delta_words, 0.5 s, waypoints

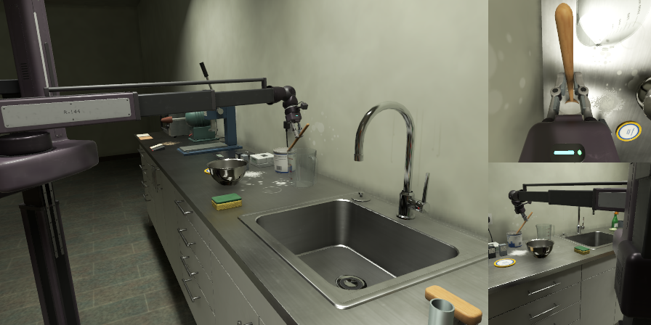R 230 247 1510, 19 91 -38, -87 -3 -50, 11. Camera 1345, -1 23 97, 100 5 0

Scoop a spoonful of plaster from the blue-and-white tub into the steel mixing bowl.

R right 19 down 16 near 32 tipaway 15 tipleft 10 close 11
